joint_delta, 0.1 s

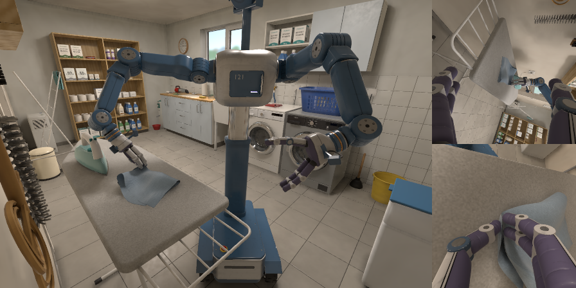R joints 134 74 85 -28 -58 -82, 401 -455 926, -2 58 -82, 66 62 42, 0, tips 0 -11 146, 12 6 147, -12 6 147. L joints 109 3 68 74 -71 43, 651 36 1052, 5 -91 -40, 1 -40 92, 126, tips 0 76 146, 12 -74 147, -12 -74 147. Torso joints 838. Camera 1152 -136 1296, -94 -1 -34, -1 100 0

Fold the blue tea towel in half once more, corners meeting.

R474489496520512481499t500527485i500480490m500480489 Lt500500499i500501500m500500500
